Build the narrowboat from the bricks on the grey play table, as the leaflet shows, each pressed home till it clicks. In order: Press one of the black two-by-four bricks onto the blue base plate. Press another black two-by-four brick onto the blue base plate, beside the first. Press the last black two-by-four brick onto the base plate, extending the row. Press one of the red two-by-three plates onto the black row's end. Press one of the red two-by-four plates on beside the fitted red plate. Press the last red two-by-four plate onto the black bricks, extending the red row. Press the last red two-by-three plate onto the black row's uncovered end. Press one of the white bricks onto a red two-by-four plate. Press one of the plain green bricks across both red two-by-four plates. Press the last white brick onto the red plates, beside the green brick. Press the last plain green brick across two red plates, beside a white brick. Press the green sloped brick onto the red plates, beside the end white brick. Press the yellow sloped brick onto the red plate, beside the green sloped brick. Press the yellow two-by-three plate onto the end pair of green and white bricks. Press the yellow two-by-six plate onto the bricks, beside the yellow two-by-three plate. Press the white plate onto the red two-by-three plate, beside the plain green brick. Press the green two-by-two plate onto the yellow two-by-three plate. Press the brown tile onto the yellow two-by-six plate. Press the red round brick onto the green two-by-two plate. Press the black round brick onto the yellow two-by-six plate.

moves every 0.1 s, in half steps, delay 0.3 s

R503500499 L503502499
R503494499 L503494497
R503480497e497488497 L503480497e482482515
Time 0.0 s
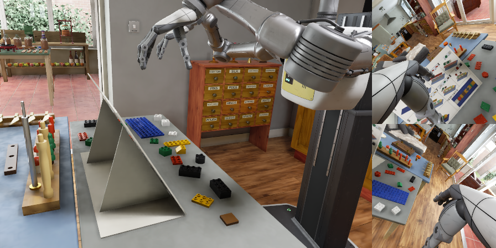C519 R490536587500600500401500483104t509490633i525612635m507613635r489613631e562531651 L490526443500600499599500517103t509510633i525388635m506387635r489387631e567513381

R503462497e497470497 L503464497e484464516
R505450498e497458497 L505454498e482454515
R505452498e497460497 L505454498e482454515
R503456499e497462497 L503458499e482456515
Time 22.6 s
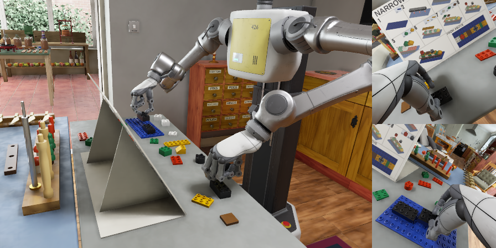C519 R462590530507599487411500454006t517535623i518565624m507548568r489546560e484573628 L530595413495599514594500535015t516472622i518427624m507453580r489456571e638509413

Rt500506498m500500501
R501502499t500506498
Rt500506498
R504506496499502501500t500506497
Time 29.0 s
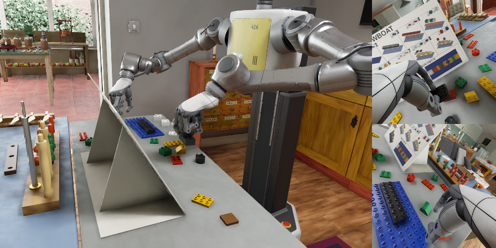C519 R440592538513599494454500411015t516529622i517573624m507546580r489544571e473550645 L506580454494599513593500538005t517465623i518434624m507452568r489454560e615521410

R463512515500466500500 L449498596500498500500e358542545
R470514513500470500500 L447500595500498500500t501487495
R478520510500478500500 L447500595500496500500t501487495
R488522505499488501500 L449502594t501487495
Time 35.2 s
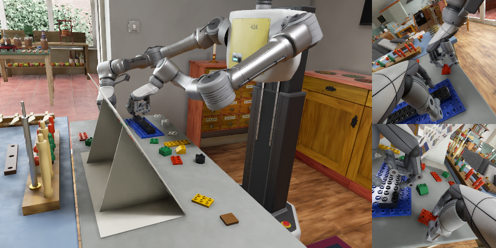C519 R426602544515599499493500400006t517533623i519564624m507547580r489544571e467542640 L456594542492599512587500550015t516472622i517427624m507453580r489456571e532550471

R505470497t501509497i501493496m500500497r500500497e495482512 L516484476e490484499
R515456489500506500500t501506498i501495498m500500497r500501497 L529480456499502499500
R526450483500514500500m500500497r500501497 L539480435
R541454472500524500500t501507498m500500497r500501497 L548482419499502499500
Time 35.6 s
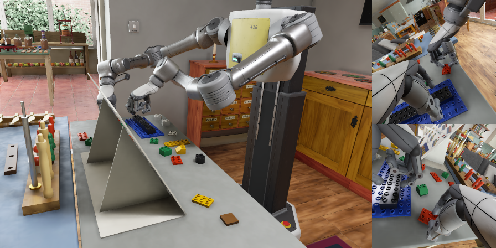C519 R426601544515599499493500400005t517534623i518565624m507547575r489544567e466542641 L456593541492599512587500550015t516472622i517427624m507453580r489456571e532550470

R553460464500532500500t501508498i501493497m500500497r500501497 L553484410497504497500e533486439
R561470458500536500500t501509497i502492496m500501497 L557486406e537480434
R565478457500538500500t501510496i502490495r500501498 L555488405497504497500e543480434
R565486454500538500500t501511496i502489495r500501499 L555492405497504497500e547482438
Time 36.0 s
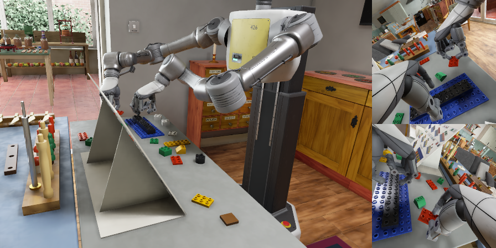C519 R432591540514599497480500402005t517534623i519565624m507547571r489545563e466538643 L464589527493599511587501549015t516472622i517427624m507453580r489456571e538549458

R565490454501538499500t501513495i502488494m500501499 L555492405497504497500e550478440
R565494454501538499500t501513495 L558492405497502497500e555476442
R565496454500538500500t501512495 L557490406497502497500e558472444
R565502454500538500500t501512495 L555492405497504497500
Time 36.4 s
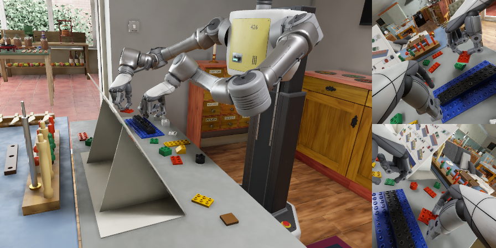C519 R444586531513599493454500411006t517535623i519565624m507548568r489546560e468544641 L476586507495599509589501546015t516472622i517427624m507453580r489456571e551545440

R564506455500540500500t501512496 L555492405497504497500
R564510455501538501500t501512496 L555494405497504497500
R563514457501536501500t501512496 L555492405e570460460
R556520461501534501500t501512495 L557494406499502499500e573456463
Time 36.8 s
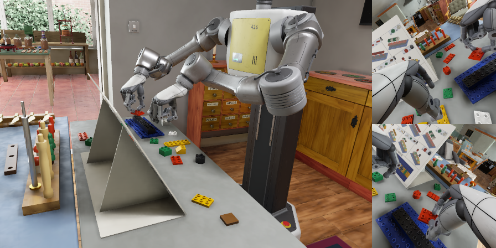C519 R457585521511599489431500428006t517535622i519565624m507549568r489546560e471556630 L487584487496600507590500544015t516472622i517427624m507453580r489456571e569539425

R548526467500528500500t501512495 L557494406497504500500e573452469
R533528478501518499500t501512496 L554494406496504499500
R518526489503508500500t501511497i501490495 L554492406497504497500
R507518495t501507498i500493497 L555492407499504499500
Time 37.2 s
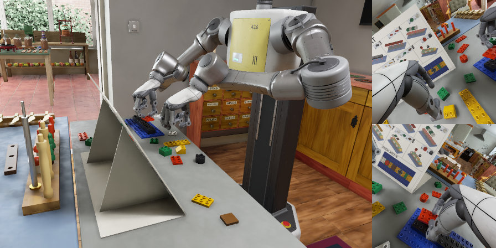C519 R469588513508599487415500448006t517535622i519565624m507549568r489546560e476568614 L499582468497600506591500542015t516472622i517427624m507453580r489456571e590531414

R504510498t501506498i500495497 L557494406499504499500
R503504500500500500500 L558494405499502499500e564444498
L555494405497502500500e558440501
R501500499i501494498 L555494405496502499500
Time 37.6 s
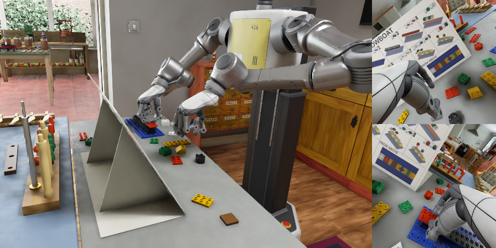C519 R472592511507599487412500453006t517535623i518565624m507549568r489546560e480573609 L510580448498600504592500539015t516472622i517427624m507453580r489456571e611520410

L556494408496504499500
L552494415
Rt501507498i501493497 L545494425499502499500
Rt501507498 L534496444499502499500
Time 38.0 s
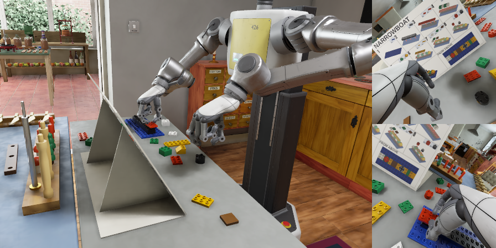C519 R472592511507599487412500453006t517535623i518565624m507549568r489546560e480573609 L521578428499600501593500537015t516472622i517427624m507453580r489456571e628506410

L522498463
L513500482
Rt501508497 L507502493
Rt501508497i502492496
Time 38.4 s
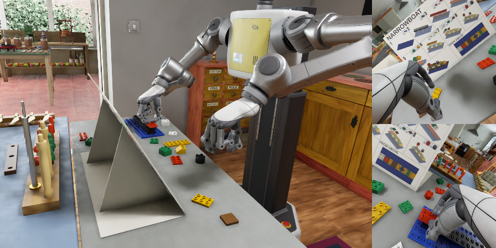C519 R472592510507599487412500453006t517535623i518565624m507549568r489546560e480573609 L529577414500600500594500535015t516472622i517427624m507453580r489456571e638497413

Rt501508497
R503502500499502501500t501509497
R501506499500506506500t501507498i501493497
R503512497502508507500t500506498i500494497
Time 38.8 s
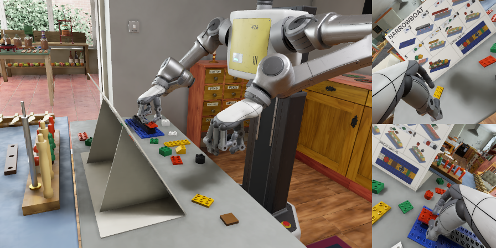C519 R472592510507599487412500453006t517535623i519565624m507549568r489546560e480573609 L530577413500600500594500535015t516472622i517427624m507453580r489456571e639496413

R503512497502506504500
R504510498m500500501
R503508500
R503508500
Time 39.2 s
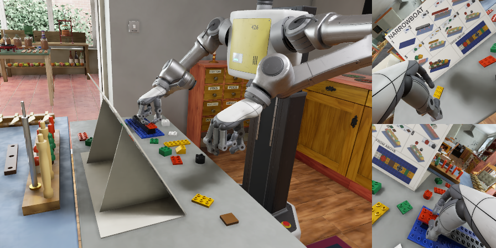C519 R472594510504599487410498457006t517535623i518565624m507549568r489546560e481574608 L530577413500600500594500535015t516472622i517427624m507453580r489456571e639496413

R503512500
R504516501t500505498i501495498
R504524501t500502500i500498500
R504530501t500499501i500500501
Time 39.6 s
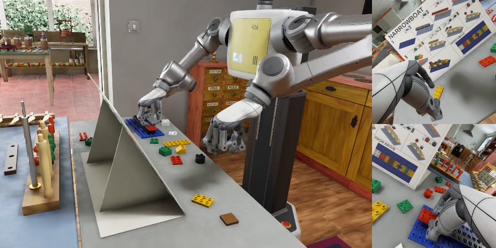C519 R472595510503599487410498457006t517534623i518565624m507549569r489546560e482575608 L530577413500600500594500535015t516472622i517427624m507453580r489456571e639496413

R504526501i500501501
R504524501t500498501
R503512500i500501501
R501502499t499494501i499504501
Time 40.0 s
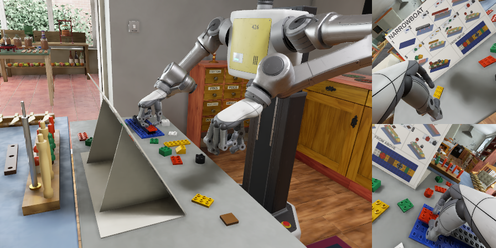C519 R472596510503599486410497457006t517535621i518566623m507549569r489546560e483575609 L530576413500600500594500535015t516472622i517427624m507453580r489456571e639496413

R501498499t498491502i498508502m500499504r500499503
R501496499t498491501i498509501m500499506r500499506
R503494500t499493501i499507501m500500506r500499506
R503492500t500499500i500501500m500500506r500499506
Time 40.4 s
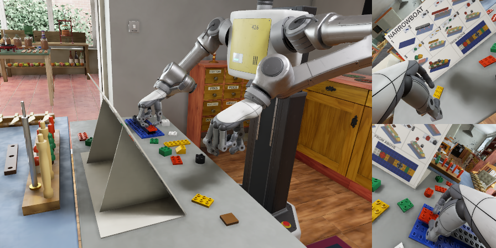C519 R472596510503599487410498457010t517532621i518568623m507549569r489546561e483576609 L530577413500600500594500535015t516472622i517427624m507453580r489456571e639496413

R503488500t500503500i500498500m500499505r500499505
R501484499r500499504
R503488497m500500502
hold
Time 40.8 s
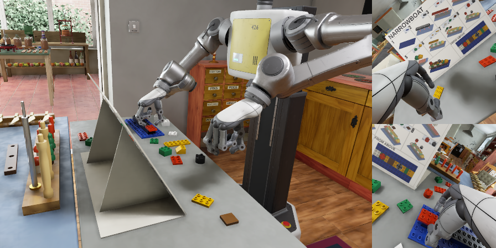C519 R472595510503599487410498457020t516525623i517575624m507548577r489544569e483575608 L530576413500600500594500535015t516472622i517427624m507453580r489456571e639496413

hold
hold
R491496495500498500500e487486521
R477490490500494500500
R455490479500486500500
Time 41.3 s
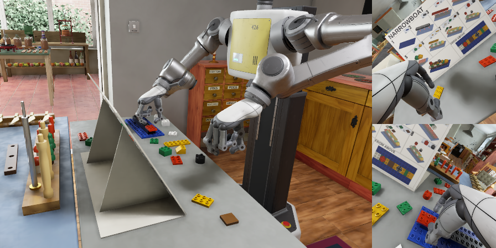C519 R472593510504599487410498457016t516528623i517573624m507547580r489544571e482575607 L530577413500600500594500535015t516472622i517427624m507453580r489456571e639496413

R436494470499480499500
R417500464499476499500
R407504460499474499500e460450515
R404508457499472499500
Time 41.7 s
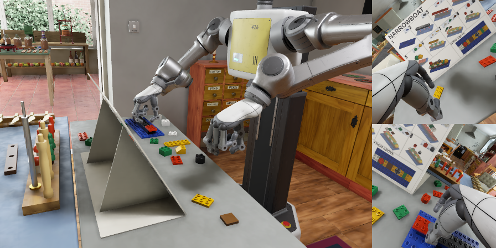C519 R467591508504599488412498453016t516528623i517573624m507547580r489544571e478571607 L530577413500600500594500535015t516472622i517427624m507453580r489456571e639496413

R407512460499472499500
R423518466499478499500
R439522472499484499500
R464526484497490500500
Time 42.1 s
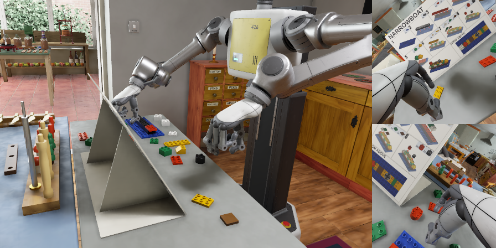C519 R448592500508599489422500437016t516528623i517573624m507547580r489544571e470561606 L530576413500600500594500535015t516472622i517427624m507453580r489456571e639496413

R484526491497494500500
R497518497499498501500
R501508499
hold
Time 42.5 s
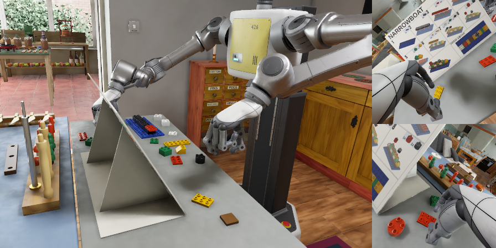C519 R435596494511599490431501428016t516528623i517573624m507547580r489544571e467556602 L530577413500600500594500535015t516472622i517427624m507453580r489456571e639496413

hold
R504516498
R504528498t500502500i500498500
R503526500t501505500i501494500
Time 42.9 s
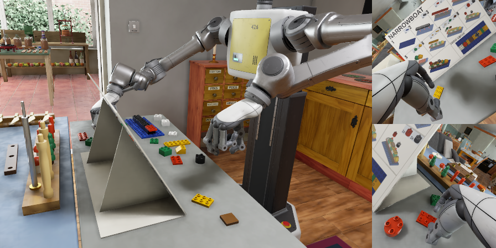C519 R434598494511599490432500427016t516528623i517573624m507547580r489544571e467557602 L530577413500600500594500535015t516472622i517427624m507453580r489456571e639496413

Rt501505500
R503502500t501506500i501494500
Rt500502500i500500499
Rt501504498i501495497m500500499r500500499
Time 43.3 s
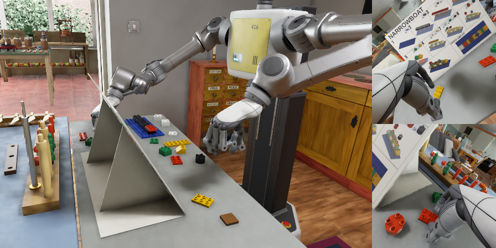C519 R434602494511599490432500427013t516530623i518571624m507547580r489544571e469559602 L530577413500600500594500535015t516472622i517427624m507453580r489456571e639496413

Rt501508497i502490495m500500496r500500497
Rt501512496i502486495
Rt501510497i502488496m500500497r500500497
R503498500t501505499i501493498m500500497r500500497
